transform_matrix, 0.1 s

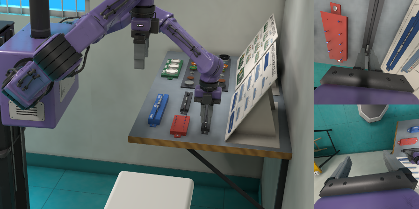R 387 -173 391, 0 0 -100, 0 100 0, 94. L 594 189 48, 0 0 -100, 100 -8 0, 14. Base. Camera 530 -1562 868, -6 91 -40, 100 8 3
right matrix: -1.000 0.000 -0.001 0.387 0.000 1.000 0.001 -0.173 0.001 0.001 -1.000 0.391; gripper: 0.094
left matrix: 0.076 0.997 0.002 0.594 0.997 -0.076 0.000 0.189 0.000 0.002 -1.000 0.048; gripper: 0.014
base: 0.000 0.000 0.000

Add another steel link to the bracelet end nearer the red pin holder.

right matrix: -1.000 0.001 0.000 0.387 0.001 1.000 0.001 -0.173 0.000 0.001 -1.000 0.391
left matrix: 0.076 0.997 0.002 0.595 0.997 -0.076 0.001 0.189 0.001 0.002 -1.000 0.041
